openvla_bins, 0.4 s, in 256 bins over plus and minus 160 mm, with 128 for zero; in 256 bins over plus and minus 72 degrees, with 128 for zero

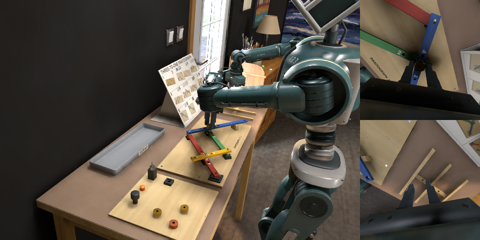R 277 -122 1553, -5 90 43, -45 -40 79, 30. L 134 18 1340, -5 90 42, -50 -39 77, 31. Base. Camera 642, 4 -90 -43

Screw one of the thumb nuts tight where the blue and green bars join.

128 128 128 128 128 128 70 128 128 128 132 45 89 71 128 128 128
